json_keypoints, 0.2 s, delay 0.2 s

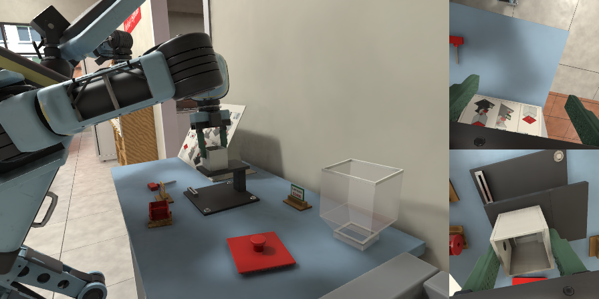R 509 -143 148, 0 -16 -99, 100 1 0, 58. L 333 275 315, 0 0 -100, 0 100 0, 110. Base. Camera 207 -829 338, 43 87 -24, 89 -45 -4
{"right": {"points": [509.1, -124.1, 266.0, 470.4, -143.5, 147.6, 547.9, -142.9, 147.5]}, "left": {"points": [332.8, 275.5, 434.8, 332.8, 340.5, 314.8, 332.8, 210.5, 314.9]}, "base": [0.0, 0.0, 0.000]}

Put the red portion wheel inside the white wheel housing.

{"right": {"points": [509.1, -124.1, 266.4, 462.4, -143.6, 148.0, 556.0, -142.8, 147.9]}, "left": {"points": [333.0, 275.5, 434.8, 333.0, 340.5, 314.8, 333.0, 210.5, 314.9]}}
